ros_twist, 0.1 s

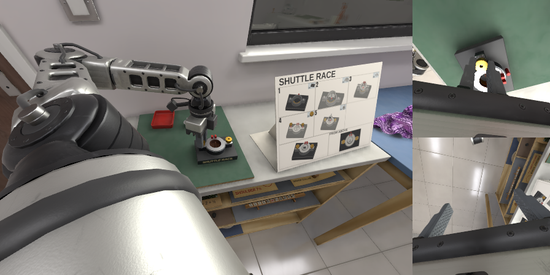R 318 -125 372, 0 0 -100, 0 100 0, 110. L 284 372 73, 0 0 -100, 85 53 0, 19. Base. Head 55 45. Camera 87 67 450, 41 58 -70, 82 -57 0

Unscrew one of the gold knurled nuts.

right_twist: {linear: {x: 0.000, y: 0.000, z: 0.000}, angular: {x: 0.00, y: 0.00, z: 0.00}}
right_gripper: {position: 0.110}
left_twist: {linear: {x: 0.004, y: 0.000, z: 0.002}, angular: {x: -0.01, y: 0.01, z: -1.96}}
left_gripper: {position: 0.030}
cmd_vel: {linear: {x: 0.000, y: 0.000}, angular: {z: 0.00}}
head: {pan: 0.00, tilt: 0.00}
